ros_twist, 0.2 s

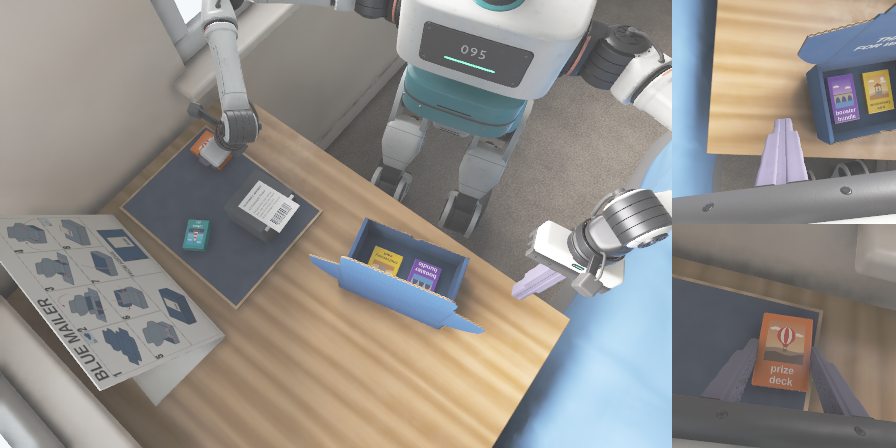R 415 -507 31, -9 -57 -82, -99 15 0, 66. L 501 239 161, 24 -17 -95, -3 -98 17, 0. Base. Camera 778 39 932, -31 -19 -93, -42 91 -5

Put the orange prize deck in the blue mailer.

right_twist: {linear: {x: 0.004, y: 0.033, z: 0.223}, angular: {x: -0.01, y: 0.00, z: 0.09}}
right_gripper: {position: 0.062}
left_twist: {linear: {x: 0.000, y: 0.000, z: 0.000}, angular: {x: 0.00, y: 0.00, z: 0.00}}
left_gripper: {position: 0.000}
cmd_vel: {linear: {x: 0.000, y: 0.000}, angular: {z: 0.00}}
